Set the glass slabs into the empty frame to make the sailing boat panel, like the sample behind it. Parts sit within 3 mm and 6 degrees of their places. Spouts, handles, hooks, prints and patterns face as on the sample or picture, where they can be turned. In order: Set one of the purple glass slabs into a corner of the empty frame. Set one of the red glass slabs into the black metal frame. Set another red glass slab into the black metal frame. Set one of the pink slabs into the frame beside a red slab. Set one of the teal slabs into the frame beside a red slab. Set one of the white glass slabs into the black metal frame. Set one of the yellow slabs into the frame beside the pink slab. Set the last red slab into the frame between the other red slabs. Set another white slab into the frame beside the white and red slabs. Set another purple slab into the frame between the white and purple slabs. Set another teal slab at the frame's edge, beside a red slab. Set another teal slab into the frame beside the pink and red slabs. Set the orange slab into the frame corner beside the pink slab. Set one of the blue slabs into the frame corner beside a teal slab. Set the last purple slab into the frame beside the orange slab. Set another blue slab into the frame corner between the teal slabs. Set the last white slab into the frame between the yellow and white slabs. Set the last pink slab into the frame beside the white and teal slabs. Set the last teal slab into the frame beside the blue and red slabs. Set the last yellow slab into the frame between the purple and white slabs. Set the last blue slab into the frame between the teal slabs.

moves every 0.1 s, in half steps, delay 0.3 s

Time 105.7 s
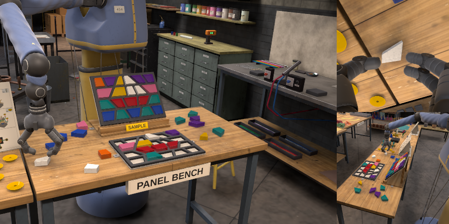C520 R384657555502600501600498507046t500465659i515534661m485534661e328522637

R500504506
R501514509e515508495
R501520507e520508493
R502518505
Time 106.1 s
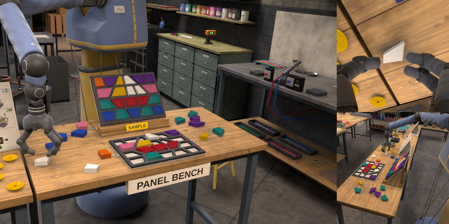C520 R384657555502600501600498506046t500465659i515534661m485534661e328522637

R500512504
R500508504
hold
hold
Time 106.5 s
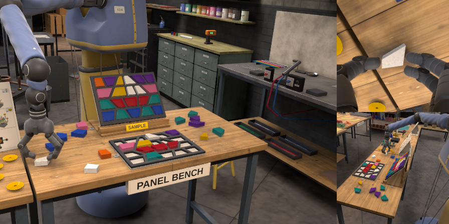C520 R384662556502600501600498506046t500465659i515534661m485534661e330523636

hold
Rt500507499i500494499m500494499
Rt500510499
Rt500506500
Rt500499500i500499500m500499500
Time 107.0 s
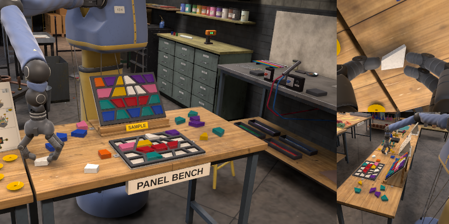C520 R384663556502600500600498506046t500465659i515534661m485534661e330523636

Rt500502498i500496499m500496499
Rt500506496i500494497m500494497
Rt500510495i500493497m500492497
hold
Ri500492497
hold
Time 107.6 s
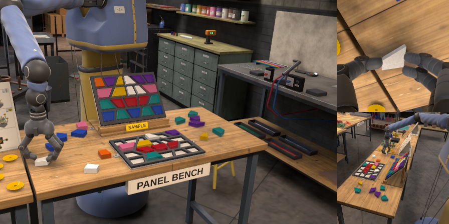C520 R384663556502600500600498506039t500469659i515530660m485530660e330523636

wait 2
R499492502
R499484502
R504470506500502500500
R511458509498504499500
R530450517498510499500
R554452531500518500500
R583462545502524501500
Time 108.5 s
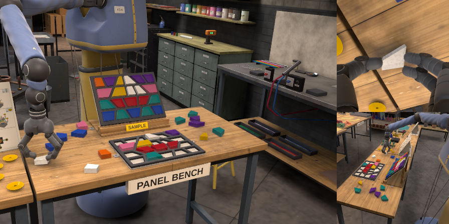C520 R385659556502600500600498505039t500469659i515530660m485530660e328521637

R604474556502528501500e538504486
R617484562500528500500e549504481
R623492564500530500500e558512481
R618496564500530500500e562516480
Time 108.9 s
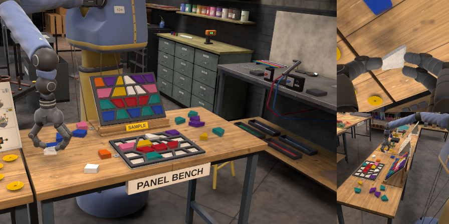C520 R398651563502600500600498491039t500469659i515530660m485530660e330520636

R620498567501530498500e567516480
R622496566501528498500e573518480
R620494565501528498500e577520482
R620496565501530498500e578522485
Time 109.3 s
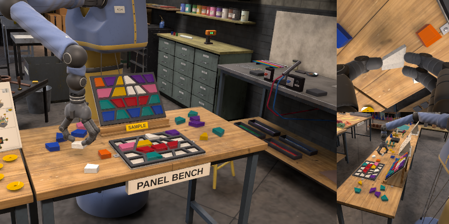C520 R424650576501600499595498469039t500469659i515530660m485530660e341521632

R618498564500530500500e581522488
R620498567500530500500e592522488
R622496566501530498500e597520490
R620494565501528498500e597524495
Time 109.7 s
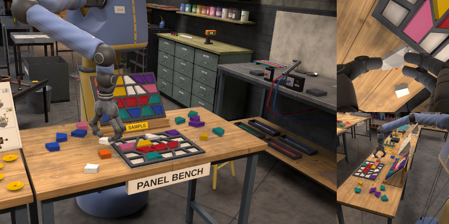C520 R450650589502600499586498449039t500469659i515530660m485530660e358525629

R618496564500528500500e598524499
R620498565498530499500e605524502
R618500564498530499500e605522507
R608504562501528498500e599526511
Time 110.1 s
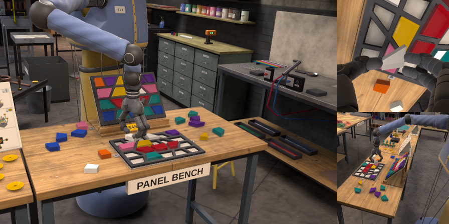C520 R476650602501600499573498432039t500469659i515530660m485530660e378529627

R591510551501526498500e585528514
R565510536498520499500e566522512
R537508522498512499500
R514504512
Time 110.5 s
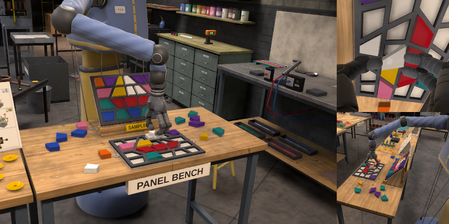C520 R500651614501600499556499417039t500469659i515530660m485530660e399534629

R502498505501502498500
hold
hold
hold
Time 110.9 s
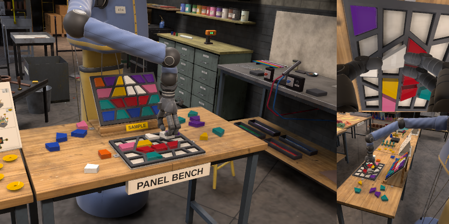C520 R508653618501600498549498413039t500469659i515530660m485530660e404535630

R500504504
R498512504
R497518503
R497516501499502502500
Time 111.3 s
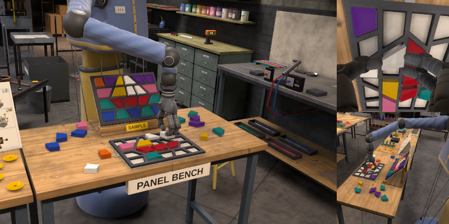C520 R508654618501600499549498413039t500469659i515530660m485530660e404536630

R499516502
R501514503
R498512504
R498506504
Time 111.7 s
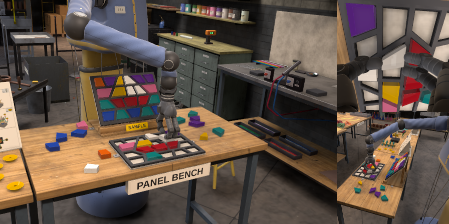C520 R507658618500600499549499413039t500469659i515530660m485530660e405538631

R499502502
R501498503
hold
hold
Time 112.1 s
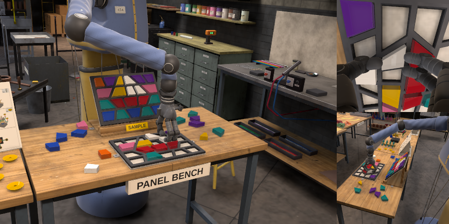C520 R507661618501600499549498413039t500469659i515530660m485530660e405540631

R499498502t500508497i500494499m500494498
Rt500503499i500498500m500498500
R498498504t500499500i500501500m500501500
R500496504t500497500i500502500m500502500
R500488504t500496500i500504500m500504500
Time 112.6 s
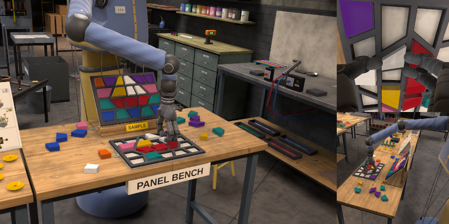C520 R507661618501600498549498413039t500469659i515530660m485530660e405540631

R502478505i500503500m500503500
R506466511
R515460526500498500500e509484499
R531462550500494500500e525484502
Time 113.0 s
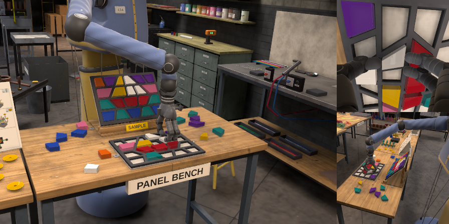C520 R507658618501600498549498413046t500465659i515533660m485533661e405539631

R546468573500492500500e543492507
R559482594500492500500e563482511
R564492600500492500500e576476514
R567494604500492500500e580492520
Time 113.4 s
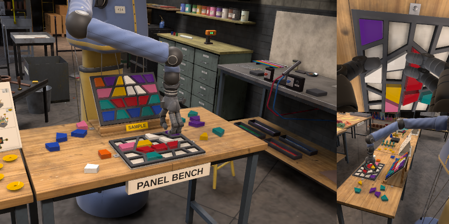C520 R513652628501600498552498414046t500465659i515533660m485534661e409536631

R564496607500492500500
R566496607500492500500
R566498607500492500500e581514534
R566504607500490500500e580516537
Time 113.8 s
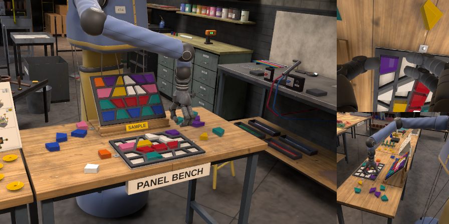C520 R529651652501600498557498418046t500465659i515533660m485534661e425533635

R564510602502490501500e575520540
R556516590502492501500e568522539
R543518570500494500500e555518534
R528518548
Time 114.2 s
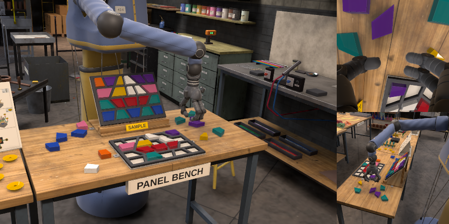C520 R541652671501600498562498422046t500465659i515533660m485534661e443536642

R513512525501498498500
R504506510
hold
hold
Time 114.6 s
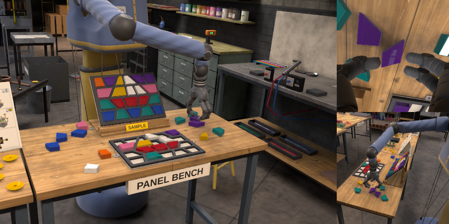C520 R548657681501600498564498424046t500465659i515533660m485534661e451539648

hold
R499504502500504500500
R497512501500510500500
R496520500498510499500
R497520501498506499500
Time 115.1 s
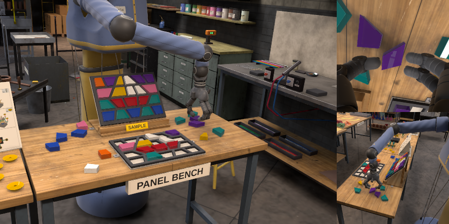C520 R548657682501600499564498424046t500465659i515533660m485534661e451540648

R497516501
R499510502
hold
hold
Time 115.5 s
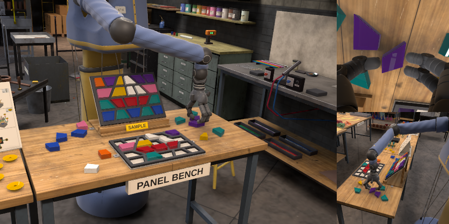C520 R548662681501600498560498420046t500465659i515533660m485534661e451543648

hold
Rt500507500i500495500m500494500
Rt500510500
Rt500507500i500495500
Rt500500499i500499500m500499499
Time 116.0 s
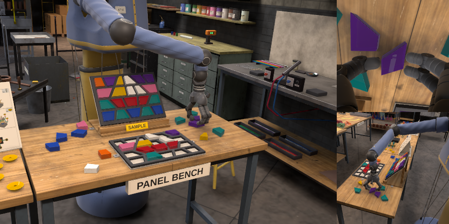C520 R548663681501600498560498420044t500466659i515533660m485533661e450544648

R501500503t500502497i500497498m500496498
Rm500497498
Rt500504498m500497499
hold
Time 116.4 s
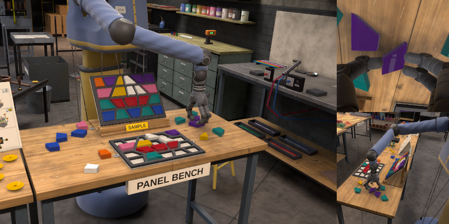C520 R548662681501600498560498420039t500469659i515531661m485530661e450544648

Rt500505498i500497499m500496499
Rt500506498i500496499
R501494503
R501484503
R497472501500496500500t500507497i500495498m500494498
R494460498500490500500
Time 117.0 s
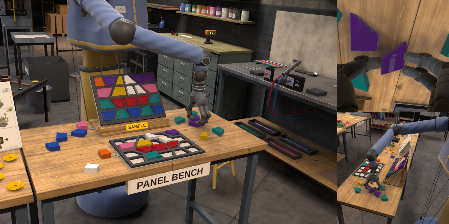C520 R548662681501600498560498420039t500469659i515530660m485530660e451544648

R486452488500470500500e489464485
R476450475499442502500t500508497i500493498m500493498e478450476
R464462461499422502500e465452470
R455476453502412501500t500509496m500492497e457458469
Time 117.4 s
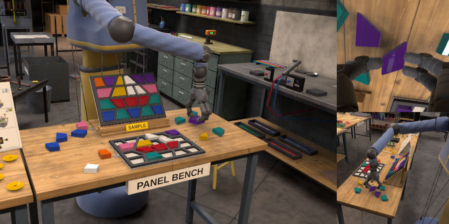C520 R546655680502600498568498427039t500469659i515530660m485530660e448538646

R451484447502410501500t500510496i500492497e454458470
R450492449499410502500
R450496449500408500500
R450496449500410500500
